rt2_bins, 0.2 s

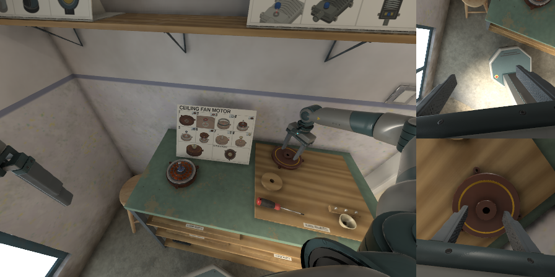R 543 -625 923, 0 1 -100, 99 14 0, 75. L 357 282 1277, 0 0 -100, 0 -100 0, 128. Base. Camera 133 -25 1593, 68 -21 -70, -29 -96 0

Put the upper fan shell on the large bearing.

0 128 128 128 128 128 128 106 128 128 128 128 128 128 0 128 128 128
